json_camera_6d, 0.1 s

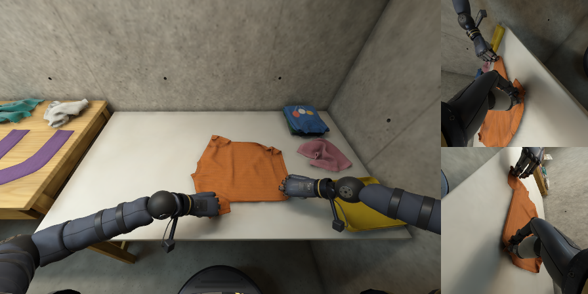R 260 179 668, 0 32 95, -98 -17 6, 0, tips 15 39 125, 22 52 126, 6 53 127, -13 47 122, -28 49 109. L -36 229 626, 8 33 94, -100 3 7, 0, tips 17 -41 125, 22 -55 127, 6 -50 126, -13 -47 122, -27 -49 109. Base. Head 0 49. Camera 648, 0 -66 -75
{"right": {"position": [0.260, 0.179, 0.668], "rotation": [-0.181, 0.931, -0.318, -0.983, -0.171, 0.060], "gripper": 0.000, "thumb": [0.015, 0.039, 0.125], "index": [0.022, 0.052, 0.126], "middle": [0.006, 0.053, 0.127], "ring": [-0.013, 0.047, 0.122], "little": [-0.028, 0.049, 0.109]}, "left": {"position": [-0.036, 0.229, 0.626], "rotation": [0.003, 0.944, -0.330, -0.997, 0.028, 0.072], "gripper": 0.000, "thumb": [0.017, -0.041, 0.125], "index": [0.022, -0.055, 0.127], "middle": [0.006, -0.050, 0.126], "ring": [-0.013, -0.047, 0.122], "little": [-0.027, -0.049, 0.109]}, "base": [0.000, 0.000, 0.000], "head": [-0.001, 0.850]}

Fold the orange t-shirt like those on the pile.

{"right": {"position": [0.260, 0.178, 0.671], "rotation": [-0.181, 0.929, -0.322, -0.983, -0.170, 0.061], "gripper": 0.000, "thumb": [0.020, 0.080, 0.103], "index": [0.018, 0.028, 0.114], "middle": [0.005, 0.040, 0.120], "ring": [-0.013, 0.046, 0.122], "little": [-0.028, 0.049, 0.109]}, "left": {"position": [-0.036, 0.228, 0.629], "rotation": [0.003, 0.943, -0.334, -0.997, 0.029, 0.071], "gripper": 0.000, "thumb": [0.020, -0.080, 0.103], "index": [0.019, -0.031, 0.115], "middle": [0.005, -0.037, 0.119], "ring": [-0.013, -0.048, 0.121], "little": [-0.027, -0.049, 0.109]}, "base": [-0.007, 0.000, -0.001], "head": [0.000, 0.850]}
